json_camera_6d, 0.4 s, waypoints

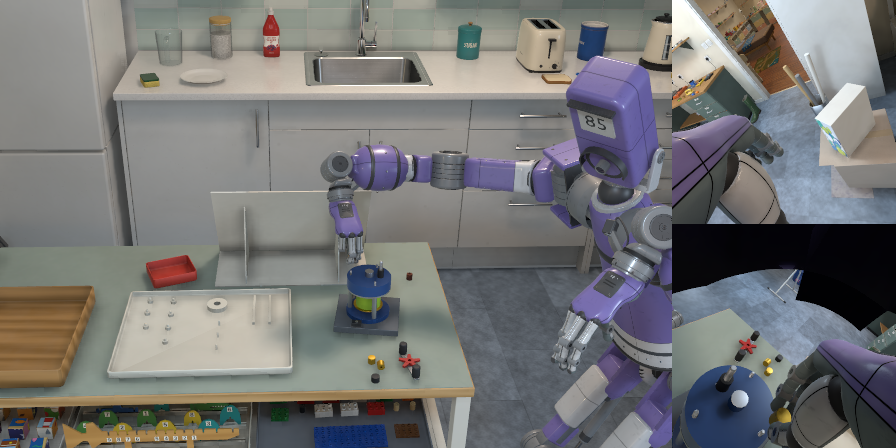R 38 79 1969, -1 89 46, 24 45 -86, 9, tips 15 35 124, 23 59 125, 6 59 125, -10 43 56. L 401 197 1293, -2 88 47, 83 -25 50, 96, tips 15 12 123, 21 -106 124, 4 -106 125, -13 -107 122. Base. Camera 1169, 2 -88 -47
{"right": {"position": [0.038, 0.079, 1.969], "rotation": [0.972, -0.099, 0.215, 0.237, 0.452, -0.860], "gripper": 0.009, "thumb": [0.015, 0.035, 0.124], "index": [0.023, 0.059, 0.125], "middle": [0.006, 0.059, 0.125], "ring": [-0.010, 0.043, 0.056]}, "left": {"position": [0.401, 0.197, 1.293], "rotation": [-0.560, -0.395, 0.728, 0.828, -0.247, 0.503], "gripper": 0.096, "thumb": [0.015, 0.012, 0.123], "index": [0.021, -0.106, 0.124], "middle": [0.004, -0.106, 0.125], "ring": [-0.013, -0.107, 0.122]}, "base": [0.000, 0.000, 0.000]}

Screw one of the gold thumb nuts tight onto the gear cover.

{"right": {"position": [0.038, 0.082, 1.970], "rotation": [0.972, -0.100, 0.212, 0.234, 0.459, -0.857], "gripper": 0.000, "thumb": [0.016, 0.044, 0.121], "index": [0.023, 0.054, 0.123], "middle": [0.006, 0.053, 0.123], "ring": [-0.010, 0.042, 0.056]}, "left": {"position": [0.401, 0.197, 1.293], "rotation": [-0.556, -0.396, 0.731, 0.831, -0.243, 0.501], "gripper": 0.096, "thumb": [0.015, 0.012, 0.123], "index": [0.021, -0.106, 0.124], "middle": [0.004, -0.106, 0.125], "ring": [-0.013, -0.107, 0.122]}, "base": [0.000, 0.000, 0.000]}
